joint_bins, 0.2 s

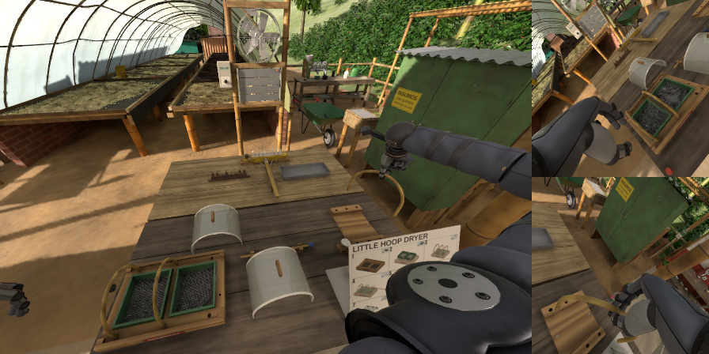R joints 50 100 -56 95 59 -77 83, 385 -693 366, 1 -1 -100, 18 -98 1, 6, tips 15 36 124, 24 56 126, 7 56 125, -10 42 57, -22 41 51. L joints 9 59 15 126 79 -90 -5, 419 330 378, 0 0 -100, -82 58 0, 29, tips 15 -25 124, 24 -69 125, 6 -69 125, -10 -40 66, -22 -39 60. Torso joints 912. Base. Head -28 38. Camera 126 -41 775, 69 -37 -62, -48 -88 0

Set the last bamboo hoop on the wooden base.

143 137 134 148 137 123 103 0 128 128 128 128 128 128 128 128 128 128 128 128 128 129 127 128 128 128 128 129 128 128 76 128 128 128 128 128 128 128 128 128 128 128 128 128 128 128 127 128 128 128 128 128
